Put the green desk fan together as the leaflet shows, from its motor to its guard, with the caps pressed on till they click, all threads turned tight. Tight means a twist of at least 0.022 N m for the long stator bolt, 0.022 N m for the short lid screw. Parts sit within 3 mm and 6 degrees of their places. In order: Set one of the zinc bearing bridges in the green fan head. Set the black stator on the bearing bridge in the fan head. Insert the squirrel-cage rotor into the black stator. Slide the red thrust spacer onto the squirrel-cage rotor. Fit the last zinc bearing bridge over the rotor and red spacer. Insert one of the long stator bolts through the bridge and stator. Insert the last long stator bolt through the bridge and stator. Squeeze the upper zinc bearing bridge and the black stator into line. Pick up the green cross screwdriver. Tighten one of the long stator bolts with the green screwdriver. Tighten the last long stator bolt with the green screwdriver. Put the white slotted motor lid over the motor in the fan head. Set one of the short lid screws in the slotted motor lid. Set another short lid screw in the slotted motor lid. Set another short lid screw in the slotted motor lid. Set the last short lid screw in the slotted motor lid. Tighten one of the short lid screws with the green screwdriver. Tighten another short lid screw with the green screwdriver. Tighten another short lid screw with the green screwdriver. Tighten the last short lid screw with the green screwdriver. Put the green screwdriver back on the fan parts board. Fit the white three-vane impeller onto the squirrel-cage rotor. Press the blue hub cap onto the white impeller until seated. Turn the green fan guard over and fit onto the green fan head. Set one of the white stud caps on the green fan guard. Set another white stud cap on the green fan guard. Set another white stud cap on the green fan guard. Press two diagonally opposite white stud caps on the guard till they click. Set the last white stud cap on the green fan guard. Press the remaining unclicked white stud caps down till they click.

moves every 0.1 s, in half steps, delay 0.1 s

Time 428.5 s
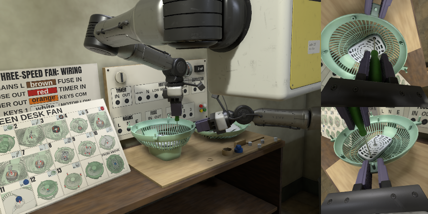C512 R530575508405526519520500598015e652562475 L511561508500600500464500407021e458485452

L498502499500622500500
L500502500500624500500
L500502500500624500500e500504500
L498502499500624500500
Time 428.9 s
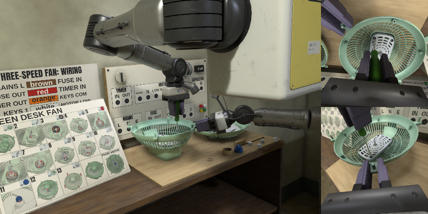C512 R530575508405526519520500598015e652562475 L511561507500600500405500470021e458486452

L498502499500616500500
L500502500500574500500e500500500
L500502500500528500500
hold
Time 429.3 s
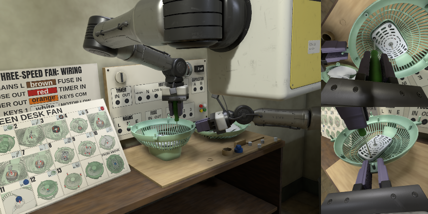C512 R530575508405526519520500598015e652562475 L511561507500600500406500534021e458486452

hold
L500498500500494500500
L500496500500482500500
L500496500500442500500
